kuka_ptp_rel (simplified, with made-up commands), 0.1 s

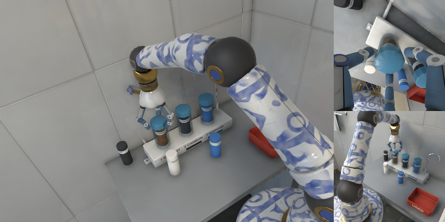R joints -20 38 -9 73 5 69 102, 594 138 169, 1 -1 -100, -2 -100 1, 65, tips 0 -41 147, 34 20 146, -34 20 146. Torso joints 522. Base. Camera -49 367 756, 72 -30 -63, -50 -85 -15

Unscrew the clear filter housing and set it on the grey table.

GRIP(52.1)
SET_thumb({thumb_x 0.0, thumb_y 5.6, thumb_z -0.1})
SET_index({index_x -5.6, index_y -3.3, index_z -0.1})
SET_middle({middle_x 5.6, middle_y -3.3, middle_z -0.1})
